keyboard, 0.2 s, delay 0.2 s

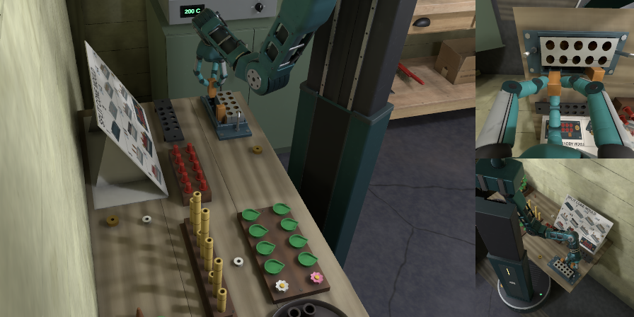R -37 807 1346, 1 100 2, -20 3 -98, 21, tips 0 -20 152, 16 9 152, -15 9 151. Base. Camera 1741, 4 64 77, 100 -6 0

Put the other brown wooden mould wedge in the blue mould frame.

> d1 f12 x15
